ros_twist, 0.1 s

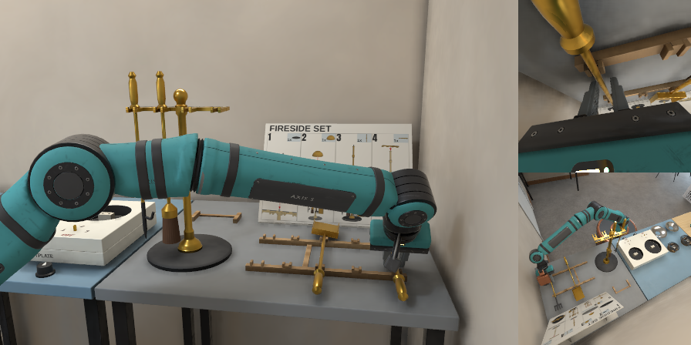R 624 -894 21, 60 7 -80, -10 100 1, 21. Base. Camera -295 -881 425, 93 29 -23, 29 -96 -2

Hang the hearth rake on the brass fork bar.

twist: {linear: {x: 0.000, y: 0.000, z: 0.000}, angular: {x: 0.00, y: 0.00, z: 0.00}}
gripper: {position: 0.000}
cmd_vel: {linear: {x: 0.000, y: 0.000}, angular: {z: 0.00}}
